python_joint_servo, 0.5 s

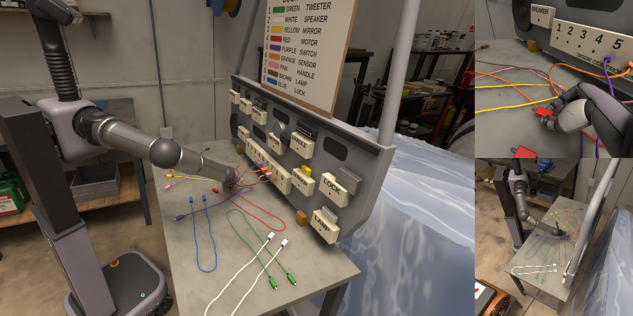R joints 89 84 54 85 -16 -24 -37, 468 -368 32, 8 60 -80, 99 -17 -3, 3, tips 12 26 104, 14 47 105, 5 37 56, -9 34 51. Torso joints 806. Base. Camera -239 -988 673, 69 54 -48, 63 -78 3
arm.servo_j([1.551, 1.470, 0.950, 1.483, -0.283, -0.418, -0.642])
arm.gripper.move(0.003)
arm.move_thumb(0.012, 0.026, 0.104)
arm.move_index(0.014, 0.047, 0.105)
arm.move_middle(0.005, 0.037, 0.056)
arm.move_ring(-0.009, 0.034, 0.051)
torso.move(0.806)
base.move(0.000, 0.000, 0.000)

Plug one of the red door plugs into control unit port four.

arm.servo_j([1.641, 1.516, 0.933, 1.527, -0.457, -0.443, -0.479])
arm.gripper.move(0.000)
arm.move_thumb(0.015, 0.046, 0.097)
arm.move_index(0.017, 0.028, 0.096)
arm.move_middle(0.006, 0.038, 0.053)
arm.move_ring(-0.009, 0.035, 0.048)
